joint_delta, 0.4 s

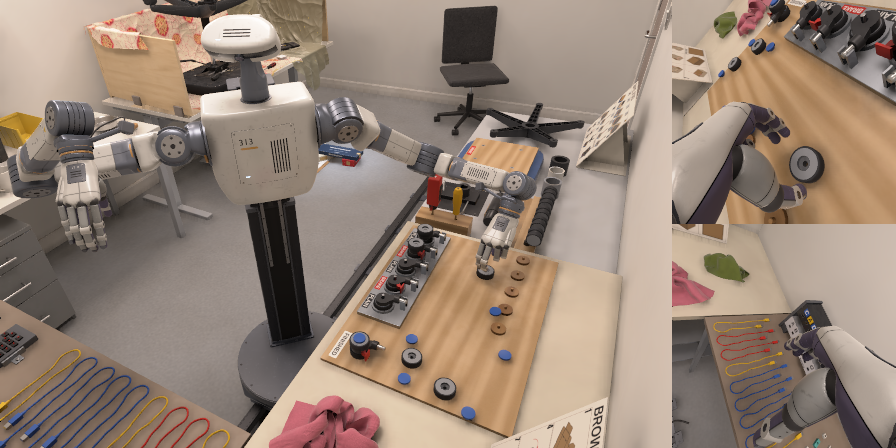R joints 26 86 18 130 91 -98 39, 380 -364 417, 0 0 -100, 100 0 0, 96, tips 15 -12 123, 21 106 124, 4 106 125, -13 107 122, -28 104 102. L joints -19 52 37 85 89 -90 -77, 347 563 68, 0 0 -100, -59 80 0, 60, tips 15 -9 124, 23 -84 125, 6 -84 125, -10 -40 66, -21 -39 59. Torso joints 729. Base. Camera 1268 -71 959, -80 17 -58, 25 97 -5

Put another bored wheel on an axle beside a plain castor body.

L509483473473485523468499t500500500i500500500m500500500r500500500l500500500 B500500500
